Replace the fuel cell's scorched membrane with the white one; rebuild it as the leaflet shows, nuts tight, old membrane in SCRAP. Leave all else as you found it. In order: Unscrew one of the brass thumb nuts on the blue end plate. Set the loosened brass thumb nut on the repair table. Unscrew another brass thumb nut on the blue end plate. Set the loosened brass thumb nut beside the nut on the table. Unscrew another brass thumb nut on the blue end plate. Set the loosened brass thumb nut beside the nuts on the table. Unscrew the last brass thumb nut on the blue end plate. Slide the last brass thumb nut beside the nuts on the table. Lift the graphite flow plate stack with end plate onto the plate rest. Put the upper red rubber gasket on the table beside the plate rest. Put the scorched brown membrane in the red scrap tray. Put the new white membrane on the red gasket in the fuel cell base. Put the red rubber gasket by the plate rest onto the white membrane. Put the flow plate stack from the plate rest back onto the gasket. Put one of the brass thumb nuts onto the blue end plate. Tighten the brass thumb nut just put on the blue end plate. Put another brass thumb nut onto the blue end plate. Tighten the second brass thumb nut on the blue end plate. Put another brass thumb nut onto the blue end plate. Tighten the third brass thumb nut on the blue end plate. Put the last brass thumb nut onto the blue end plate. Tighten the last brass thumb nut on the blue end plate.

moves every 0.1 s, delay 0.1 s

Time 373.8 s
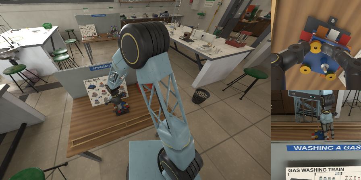C547 R459689372500600500445500583019t500478675i530598675m500519677r470599675e508528321

R500499500501540500500t500499500m500501500r500505497
R500499500501518500500i500504498
R501499500500491500500t500500499m500500499
R501500501500466500500t500499499m500500499
R501500500500451500500t500497500m500502500
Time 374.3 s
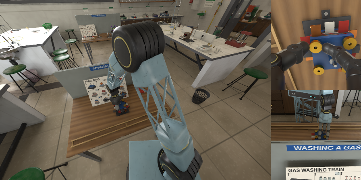C547 R460689372500600500474500597023t500475675i530604672m500522678r470604672e503527317

R500500499500446500500t500497500
R500500500500446500500i500504498m500503500r500504498
R500500500500448500500t500499500i500505497r500505497
R500500500500449499500i500512492r500512492
R501500499500449499500t500500501i500514490r500514490
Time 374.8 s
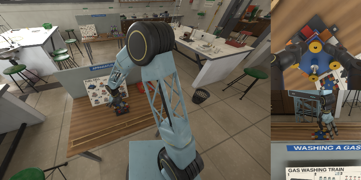C547 R459689372500600500405500532029t500473675i530608670m500525677r470607670e513528325

R500500500500449500500t500501501i500516488m500498501r500516488
R500500500499449500500t500503501m500497501
R500500500500455500500t500505500m500496500
R500500500500475500500t500503500m500498500
R500500499500500500500t500511496i500498501m500484494r500498501
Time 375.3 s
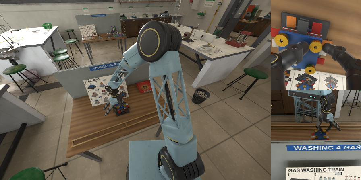C547 R459689371500600500415501447023t500475676i530624657m500522678r470624657e522530333

R500500500500526500500t500520492i500495505m500470486r500495504
R500500500500544500500t500525489i500492506m500463481r500493506
R500499500500551501500t500523490i500492506m500466483r500492506e480494483
R501499500500552501500t500522491i500492506m500468485r500492506
R501499500500552500500t500520491i500492505m500469485r500492506
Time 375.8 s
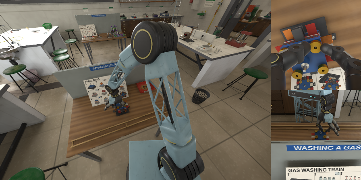C547 R459690372500600500400500507017t500478675i530616664m500519677r470616664e516529329

R500500500500551500500t500519492i500492505m500470486r500492505
R500500500500552500500t500518493i500492505m500471487r500492505
R500499500500553500500t500514495m500477491
R500499500500553500500t500505498i500501500m500491497r500502499
R500499500501551500500t500499500i500505497m500499500r500505497
